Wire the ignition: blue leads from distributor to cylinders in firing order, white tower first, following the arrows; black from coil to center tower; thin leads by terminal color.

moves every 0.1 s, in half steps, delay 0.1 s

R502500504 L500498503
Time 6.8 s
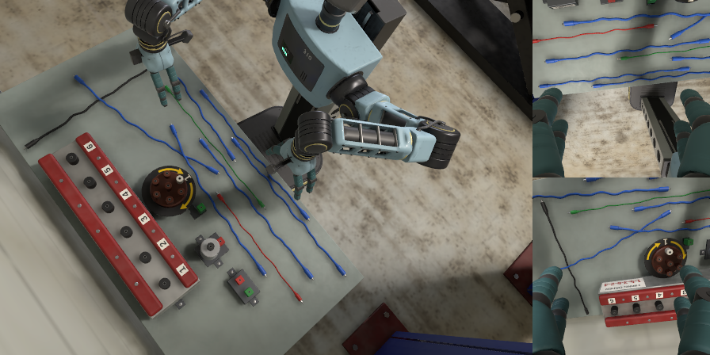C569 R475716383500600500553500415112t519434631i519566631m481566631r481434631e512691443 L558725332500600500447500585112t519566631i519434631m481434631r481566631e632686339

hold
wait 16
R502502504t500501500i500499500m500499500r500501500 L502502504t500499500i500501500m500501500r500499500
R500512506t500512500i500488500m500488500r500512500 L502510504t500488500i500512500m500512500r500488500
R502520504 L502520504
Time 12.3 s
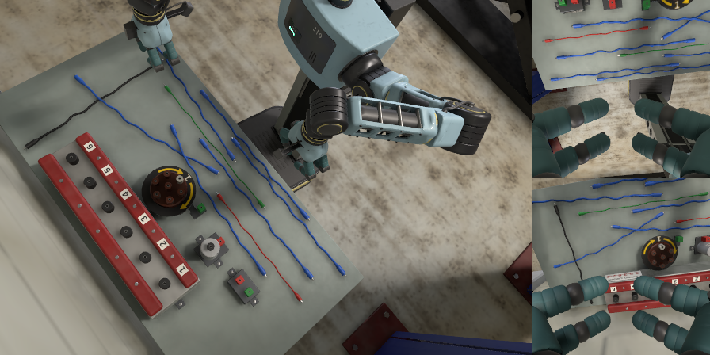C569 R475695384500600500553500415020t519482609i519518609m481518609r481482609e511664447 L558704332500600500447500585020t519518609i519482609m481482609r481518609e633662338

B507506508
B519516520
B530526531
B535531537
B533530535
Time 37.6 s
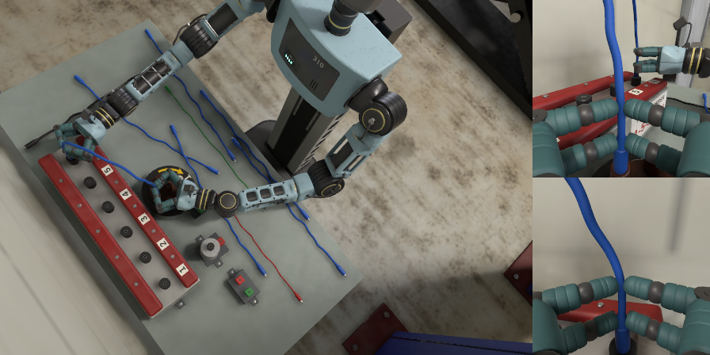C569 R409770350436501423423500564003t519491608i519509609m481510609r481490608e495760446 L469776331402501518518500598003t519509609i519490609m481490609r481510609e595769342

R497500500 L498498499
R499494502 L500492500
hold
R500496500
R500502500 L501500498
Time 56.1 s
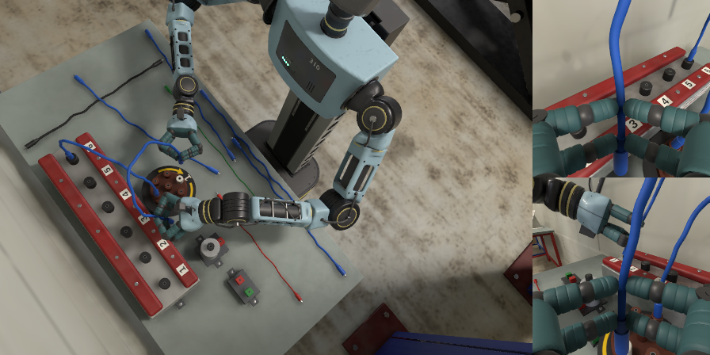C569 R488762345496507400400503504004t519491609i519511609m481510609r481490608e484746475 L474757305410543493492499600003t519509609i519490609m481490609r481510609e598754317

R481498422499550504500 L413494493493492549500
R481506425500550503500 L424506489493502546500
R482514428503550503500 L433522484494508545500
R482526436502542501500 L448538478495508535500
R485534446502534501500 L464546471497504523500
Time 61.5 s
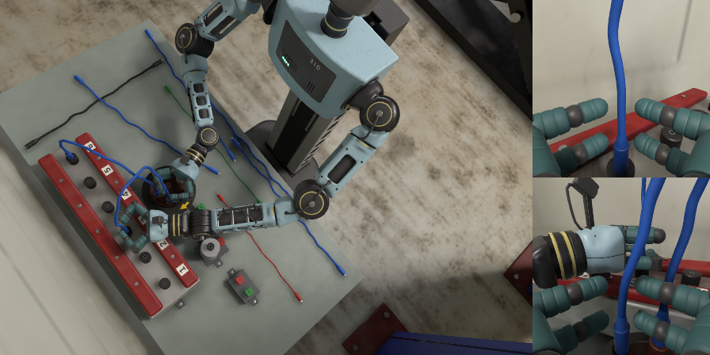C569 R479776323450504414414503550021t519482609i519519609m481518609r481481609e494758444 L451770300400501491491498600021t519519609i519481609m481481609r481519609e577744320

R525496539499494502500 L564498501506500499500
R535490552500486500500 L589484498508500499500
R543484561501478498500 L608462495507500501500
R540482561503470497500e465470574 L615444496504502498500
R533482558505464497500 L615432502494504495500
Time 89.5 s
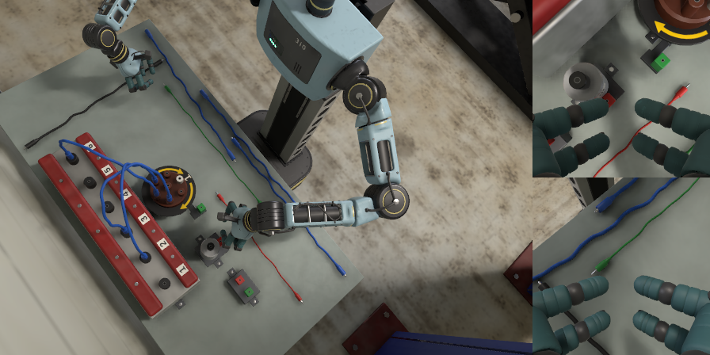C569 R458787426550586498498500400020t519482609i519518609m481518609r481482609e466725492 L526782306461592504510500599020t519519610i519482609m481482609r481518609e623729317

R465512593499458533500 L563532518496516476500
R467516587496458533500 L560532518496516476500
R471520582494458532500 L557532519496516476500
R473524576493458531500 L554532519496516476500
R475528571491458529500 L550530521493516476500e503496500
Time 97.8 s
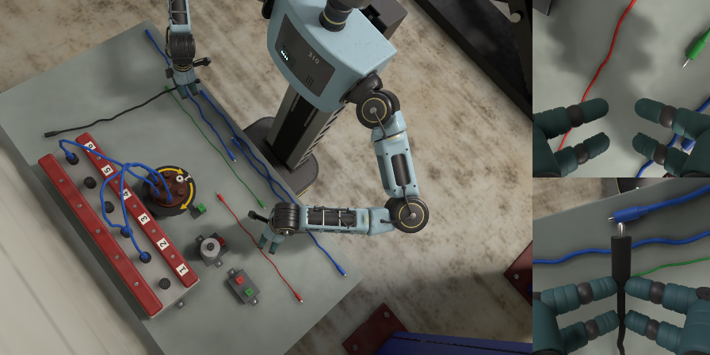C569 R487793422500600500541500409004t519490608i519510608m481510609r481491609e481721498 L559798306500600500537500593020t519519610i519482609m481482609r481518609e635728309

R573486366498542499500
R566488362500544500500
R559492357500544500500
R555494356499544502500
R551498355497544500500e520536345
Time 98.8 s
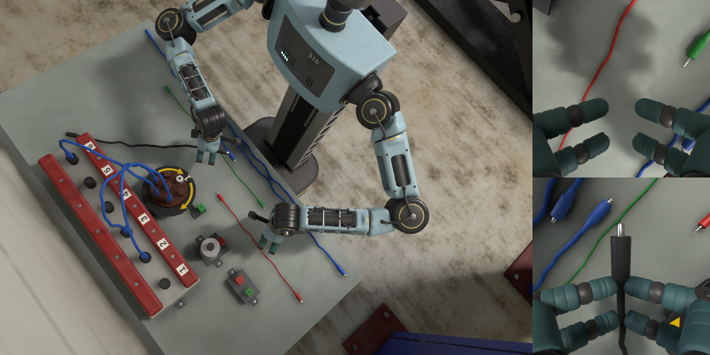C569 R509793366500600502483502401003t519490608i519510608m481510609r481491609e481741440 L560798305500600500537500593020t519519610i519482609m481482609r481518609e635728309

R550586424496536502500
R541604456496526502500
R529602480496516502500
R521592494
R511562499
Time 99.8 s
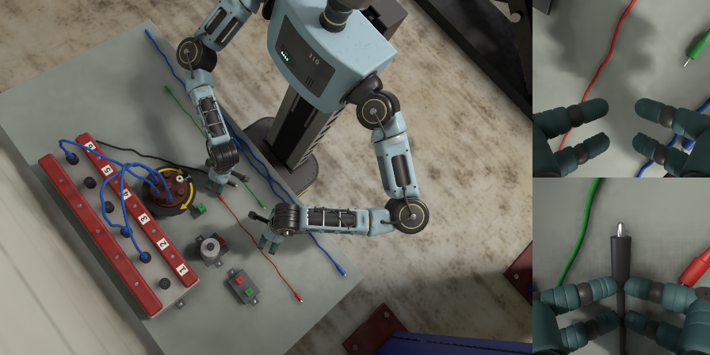C569 R519815353500600500462500407004t519490608i519510608m481510609r481491609e496750425 L560798305500600500537500593020t519519610i519482609m481482609r481518609e635728309

Rm500493495r500507495
Ri500494496
hold
R497498503
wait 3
R500500503m500493495
Rt500501498i500497497m500496496r500503496
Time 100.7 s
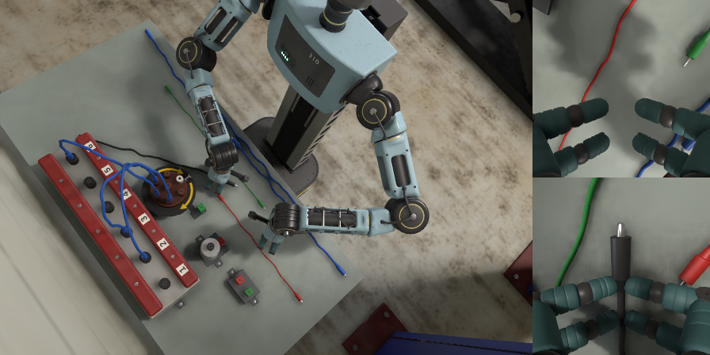C569 R519815353500600500463500407004t519490609i519510609m481510609r481491610e496750425 L560798305500600500537500593020t519519610i519482609m481482609r481518609e635728309

Rt500496499i500503499m500503498r500496498
Rt500493500i500507500m500507499r500492499
Rt500493501i500508501m500508500r500492500
Rm500506501
R500498503i500503501
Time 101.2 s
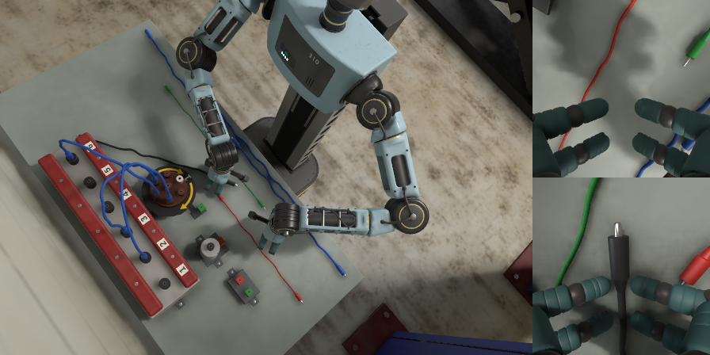C569 R519816353500600500462500407017t519483609i519516609m481516609r481484609e496750426 L560798305500600500537500593020t519519610i519482609m481482609r481518609e635728309

Ri500501500
R499496504 L499498504
R498480509 L494494510
R493464518 L485492521
R478446545500498500500e456482537 L468492538
R461438575500496500500 L453496557
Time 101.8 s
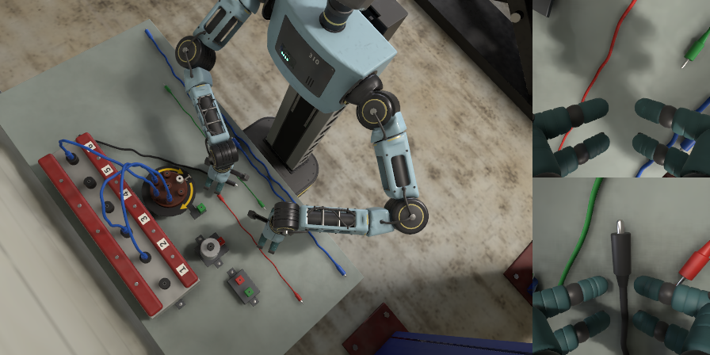C569 R519813354500600500463500407020t519482609i519518609m481518609r481482609e495750426 L559798306500600500537500593020t519519610i519482609m481482609r481518609e634728308

R447446604501494498500 L442500569
R437460622501494498500 L437504575
R431474630501494498500 L437506575
R427480632501494498500 L437510575
R422484631503494500500 L437510575
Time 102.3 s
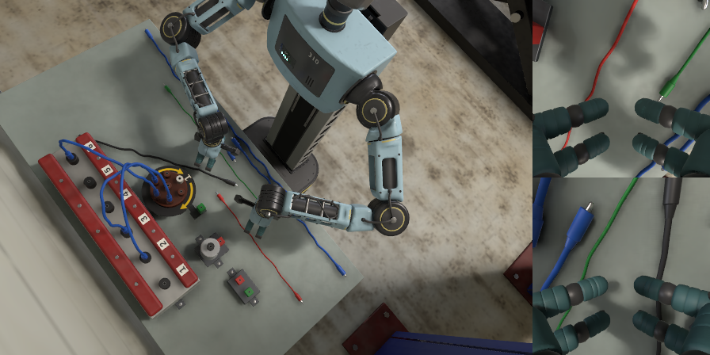C569 R509804372500600499465499406020t519482609i519518609m481518609r481482609e483746444 L548798318500600500537500593020t519519610i519482609m481482609r481518609e624735309

R418484627503494500500 L437512575
R413484623502494501500e475448630 L437510575
R409484622502494501500e485440628 L436510577
R406484619502494501500e494436623 L437510575
R404484615503494500500e503436615 L439510577
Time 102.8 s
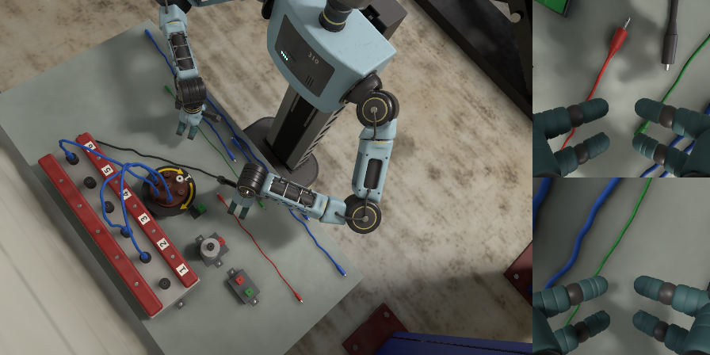C569 R492801396500600499469499405020t519482609i519518609m481518609r481482609e476738471 L536800332500600500537500593020t519519610i519482609m481482609r481518609e609743312

R402484611 L440508575
R403484607501496498500 L440506575
R407488602500496500500 L443506575
R416492594502496501500 L448506569e433512533
R441496568502496501500 L465504549
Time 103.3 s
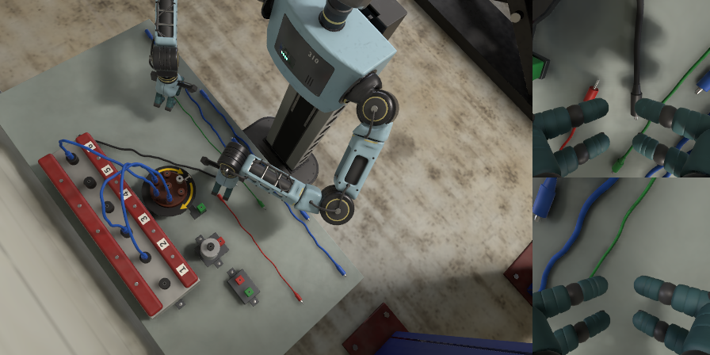C569 R473798417501600500473500404020t519482609i519518609m481518609r481482609e478726492 L523802347500600500537500593020t519519610i519482609m481482609r481518609e594749318

L483502527
R488498514
hold
L503500500
hold
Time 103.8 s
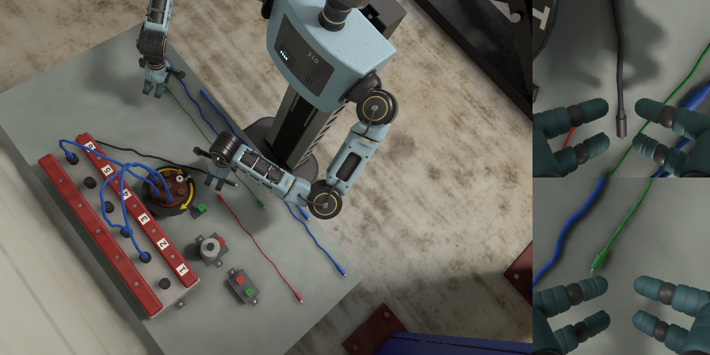C569 R466798426500600500474500403020t519482609i519518609m481518609r481482609e480722498 L519803353500600500537500593020t519519610i519482609m481482609r481518609e589749321

hold
hold
R504498498
R505498497
hold
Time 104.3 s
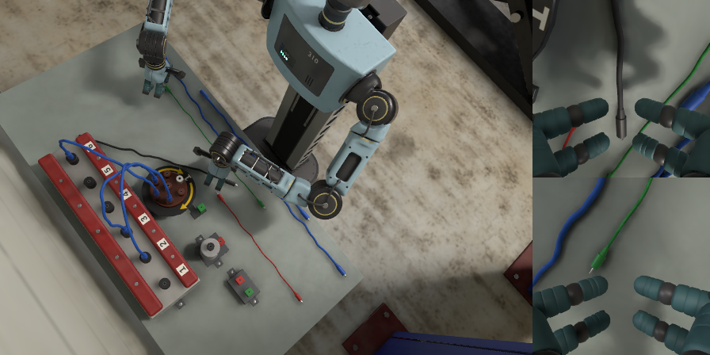C569 R466798426500600500474500403020t519482609i519518609m481518609r481482609e480722498 L519803353500600500537500593020t519519610i519482609m481482609r481518609e589750321

hold
hold
L504522498500498500500
L505546497500496500500
L505564497
L505566497
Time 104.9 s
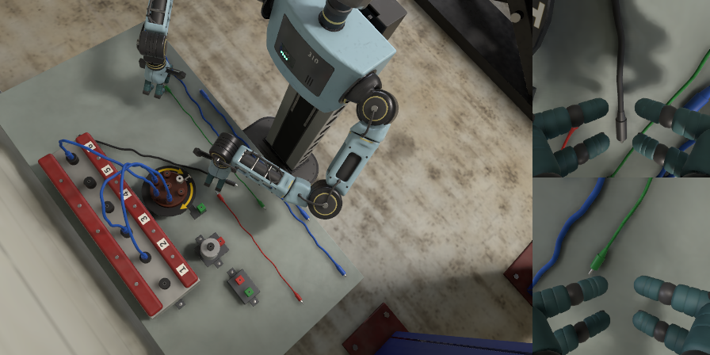C569 R466798425500600500474500403020t519482609i519518609m481518609r481482609e480722497 L519806353500600500537500593020t519519610i519482609m481482609r481518609e589750322

L504556498
L503542500
L503526500
hold
hold
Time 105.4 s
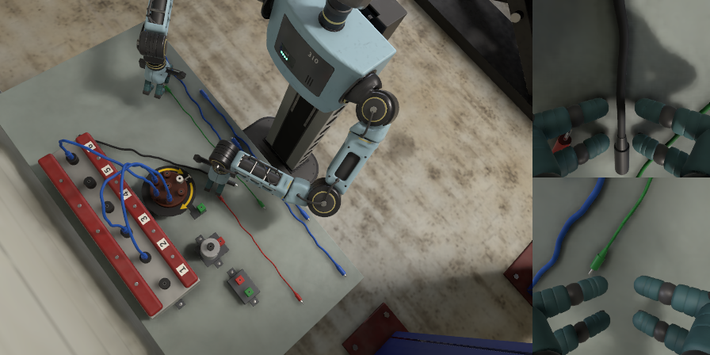C569 R466798425500600500474500403020t519482609i519518609m481518609r481482609e480722497 L519816353500600500536500593020t519518609i519482609m481482609r481518609e590753324

hold
hold
L503508500t500495500i500505500m500505500r500496500
hold
R503498500 L503506500r500496501
L501504498t500496501i500504501m500504501r500496501
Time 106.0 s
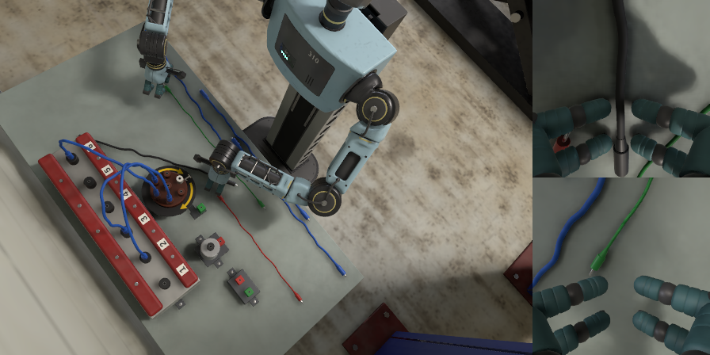C569 R466798426500600500474500403020t519482609i519518609m481518609r481482609e480722497 L519816353500600500536500593013t519514608i519485608m481485608r481515608e590753324

Lt500496501i500504501m500504501r500496501
Lt500496501i500504501m500504501r500496501
L503502500t500496501i500504501m500499501r500501501
Lt500495500i500505500
Lt500499499i500502499m500502499r500498499
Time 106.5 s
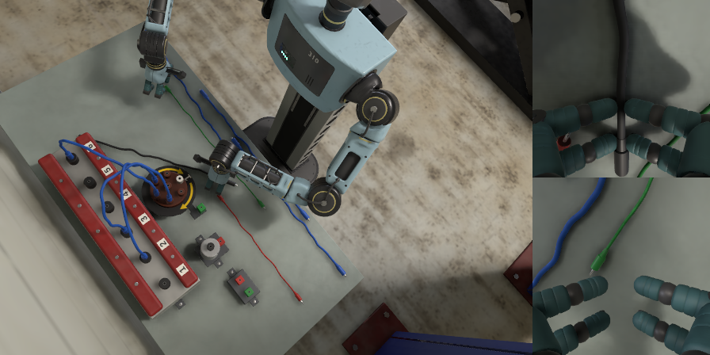C569 R466798426500600500474500403020t519482609i519518609m481518609r481482609e480722497 L519816353500600500536500593004t519510609i519489609m481489609r481512609e590753324

Lt500495496i500508495m500509495r500491495
L504498498t500492493i500513490m500514490r500486490
L504488498t500491493i500514489m500514489r500486489
L503474500
L503462500t500494495i500510492m500509493r500490493
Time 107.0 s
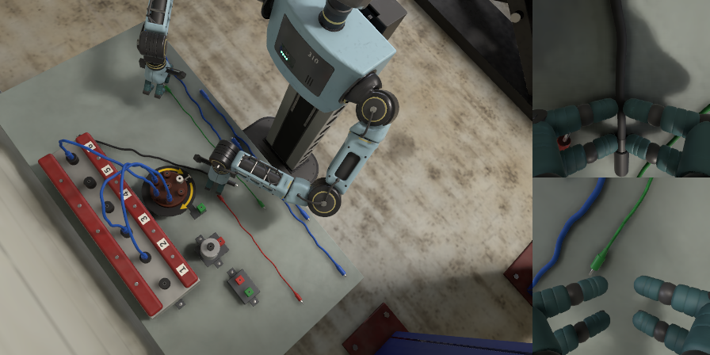C569 R466798425500600500474500403020t519482609i519518609m481518609r481482609e480722497 L519816353500600500536500593003t519509609i519490609m481490608r481511608e590753324

L503456500t500496497i500507495m500506496r500494496
L503456500i500507496
L503466500
hold
hold
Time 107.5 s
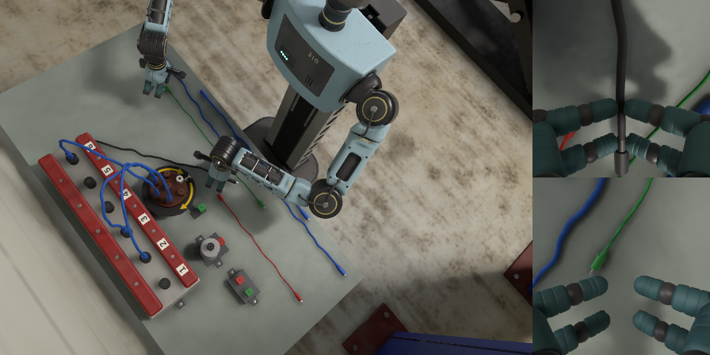C569 R466798426500600500474500403020t519482609i519518609m481518609r481482609e480722498 L519808353500600500536500593003t519509609i519490609m481490609r481511609e590752323

hold
hold
L512490495
L524478486
L550458471e542478465
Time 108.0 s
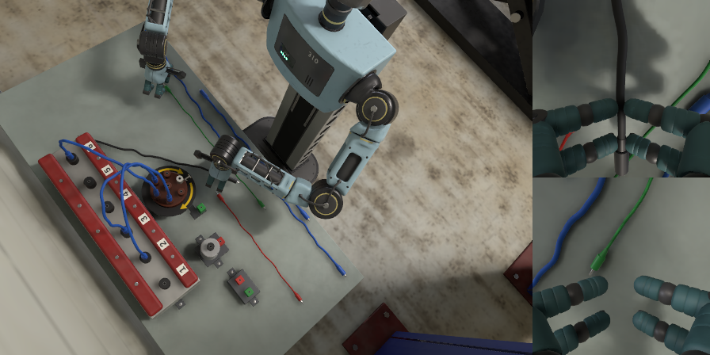C569 R466798426500600500474500403020t519482609i519518609m481518609r481482609e480722498 L520807352500600500536500593003t519509609i519490609m481490609r481511609e590751322

L571442458
L589434444t500495497i500507495r500493496
L596436432t500494496i500509494m500508494r500491494
L598450417t500493495i500510493m500509493r500490493
L594470409i500511491m500511492r500489492
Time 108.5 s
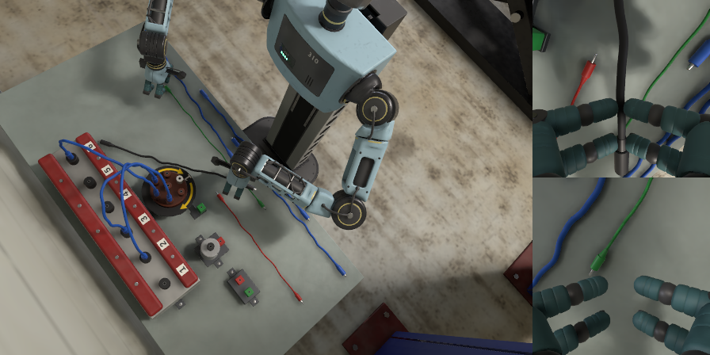C569 R466798425500600500474500403020t519482609i519518609m481518609r481482609e480722498 L534796343499600500536501593003t519509609i519490609m481490608r481511609e603746314

L587512414t500492494i500513491m500512491r500488491
L577550426501498498500t500491493i500514489m500513490r500487490
L566576449
L555582465t500493495i500510493m500509493r500490493
L538562482i500511492m500510493
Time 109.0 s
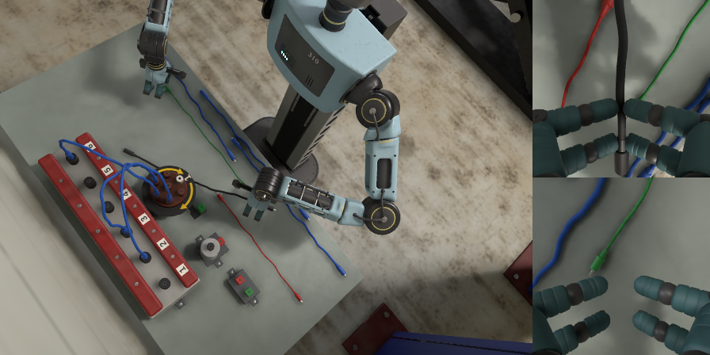C569 R466798425500600500474500403020t519482609i519518609m481518609r481482609e480722498 L549801329500600501535499594003t519509609i519490609m481491608r481511608e622739310

Lt500492494i500512491m500512491r500488491
L510514498t500491493i500514489m500513490r500487490
Lt500493495i500510493m500509493r500490493
Lt500496497i500506496m500506496r500494496
hold
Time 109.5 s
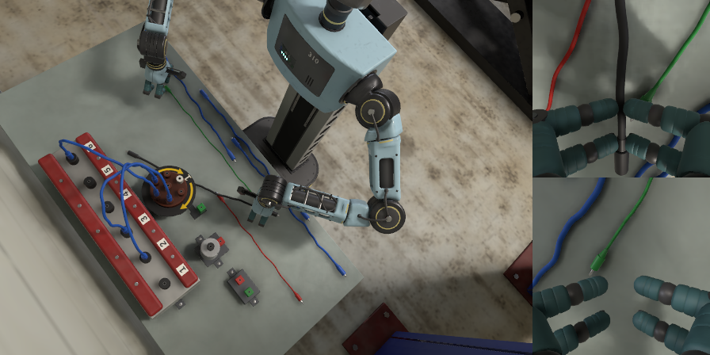C569 R466798425500600500474500403020t519482609i519518609m481518609r481482609e480722497 L553808327500600501535500594003t519509609i519490609m481490609r481511609e626739311

R501498498 Lm500506496
R500496484500502500500
R498492462
R492496425500504500500
R489500392499506502500
R487508369499508502500
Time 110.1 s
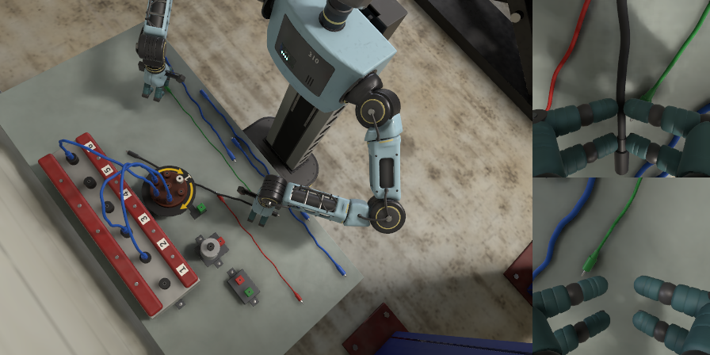C569 R465797421500600500473501404020t519482609i519518609m481518609r481482609e479724493 L553808327500600500535500594003t519509609i519490609m481490609r481511609e626739311

R486512358499508502500e474548366
R485514355499508502500e480538358
R485516352499506502500
R485516352499508502500
R484514354499508502500
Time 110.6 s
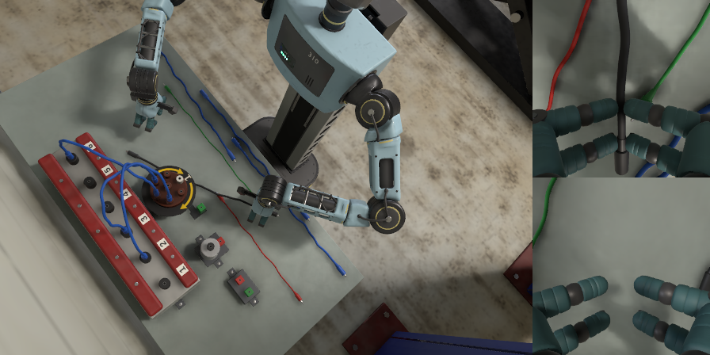C569 R462800394501600501468501405020t519482609i519518609m481518609r481482609e474734469 L552808327500600500535500594003t519509609i519490609m481490609r481511609e626739311

R484514357499512502500
R485510368497514503500
R490508406497512503500
R495502446
hold
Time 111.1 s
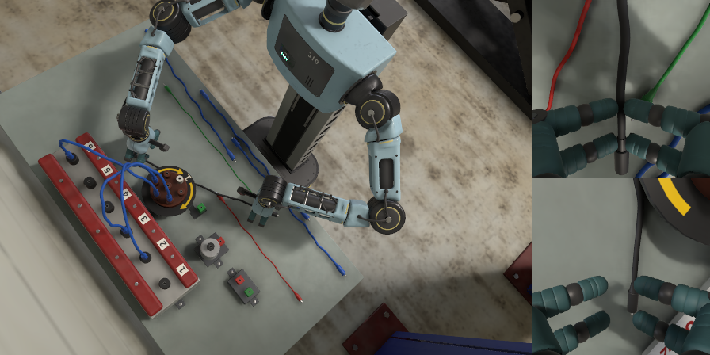C569 R459803367501600501461501408020t519482609i519518609m481518609r481482609e478736440 L553808327500600500535500594003t519509609i519490609m481490609r481511609e627739311

hold
hold
hold
hold
hold
R500500503
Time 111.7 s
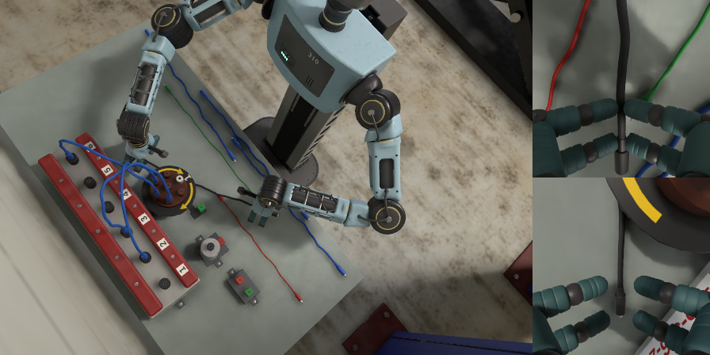C569 R458803364500600500460500408020t519482609i519518609m481518609r481482609e479736438 L553808327500600501535499594003t519509609i519490609m481490609r481511609e627739311

R499500504
hold
hold
hold
R499522504
R498546506
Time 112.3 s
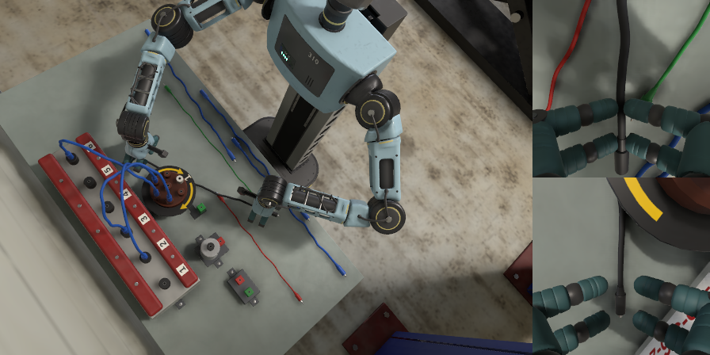C569 R458803364500600500460500408020t519482609i519518609m481518609r481482609e479736438 L553808327500600501535500594003t519509609i519490609m481490609r481511609e627739311

R498564506500498500500
R499566504
R502556504
R502542504
R502526504
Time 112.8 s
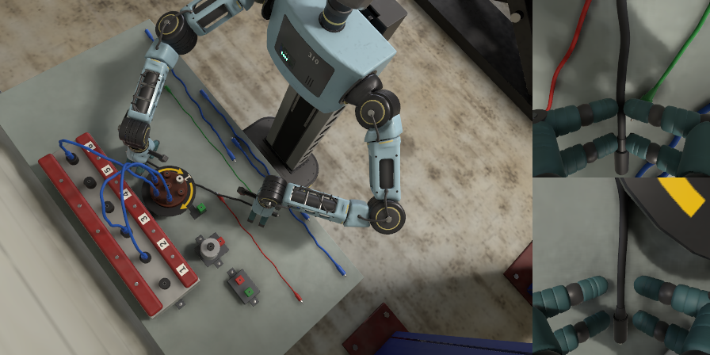C569 R458814365500600500461500408020t519482609i519518609m481518609r481482609e482740435 L553808327500600501535500594003t519509609i519490609m481490609r481511609e627739311

hold
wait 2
Ri500500501r500500501
Rt500500501m500500501
Rt500504501i500496501m500496501r500504501
hold
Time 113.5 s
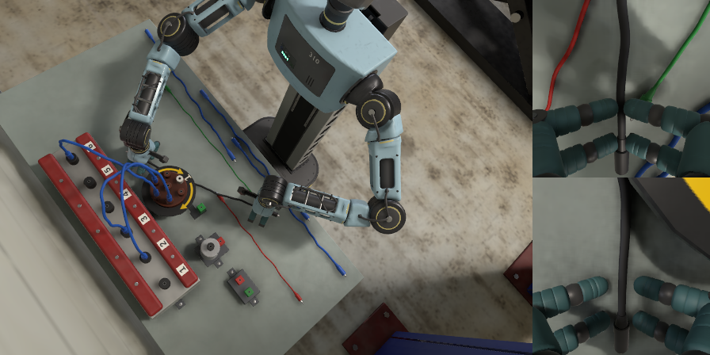C569 R458816365500600500461500408020t519482609i519518609m481518609r481482609e483740435 L553808327500600501535500594003t519509609i519490609m481490609r481511609e626739311

R502508501t500505500i500495500m500495500r500505500
R500506503t500505500i500495500m500495500r500505500
R500504503t500504501i500496501m500496501r500504501
R500502503t500504501i500496501m500496501r500504501
Rt500504501i500496501m500501501r500499501
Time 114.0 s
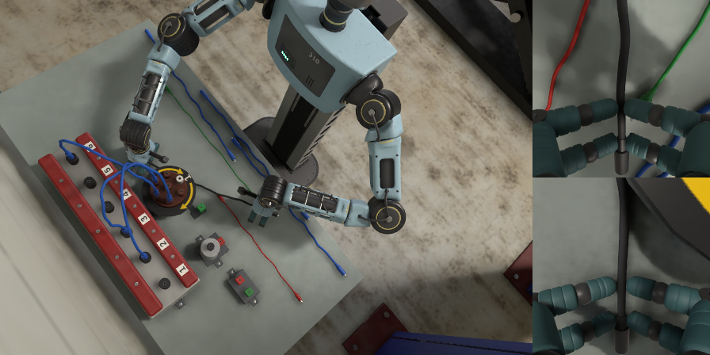C569 R458816365500600500461500408006t519489608i519511608m481512608r481488608e483741435 L553808327500600501535500594003t519509609i519490609m481490609r481511609e626739311

Rt500505500i500495500
Rt500501500i500499500m500499500r500501500
Rt500504497i500494496m500493496r500507496
R500504503t500507494i500489491m500487492r500512492
R502496504t500509492i500485488m500485488r500515488
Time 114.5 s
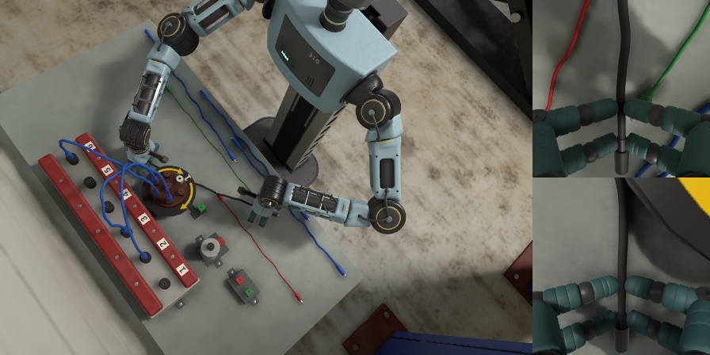C569 R458816365500600500461500408004t519491609i519511609m481511609r481489609e483740435 L553808327500600501535500594003t519509609i519490609m481490609r481511609e626739311

R502488504i500486489m500486489r500514489
R502474504r500513490
R502462501
R502454501
R502454501
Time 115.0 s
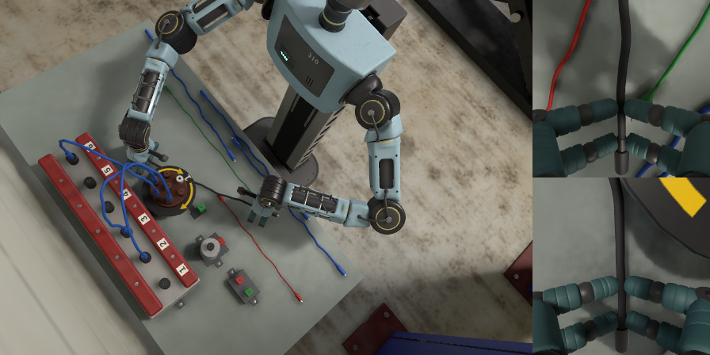C569 R458812365500600500461500408003t519491609i519510609m481510609r481490608e482740436 L553808327500600501535500594003t519509609i519490609m481490609r481511609e627739311

R502466501
hold
R500490503
hold
hold
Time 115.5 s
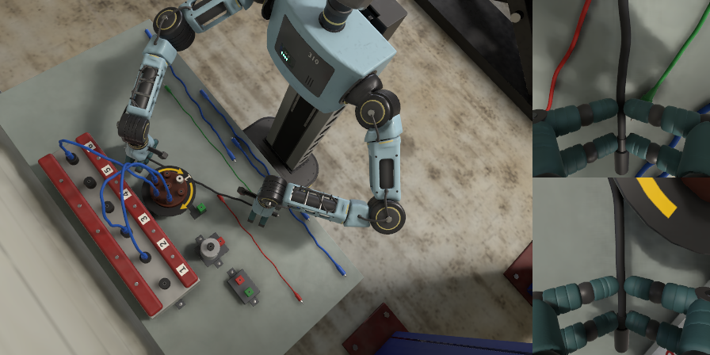C569 R458807365500600500461500408003t519491609i519510609m481510609r481490608e480738437 L553808327500600501535500594003t519509609i519490609m481490609r481511609e627739311

hold
R502496501497502495500 L499488502500498503500
R503490503495506488500 L493476502502496507500
R504484501490512478500 L487456500504494514500
R506478502484516469500e493494512 L482438500506490518500
R507472501480518462500 L478426498508488522500
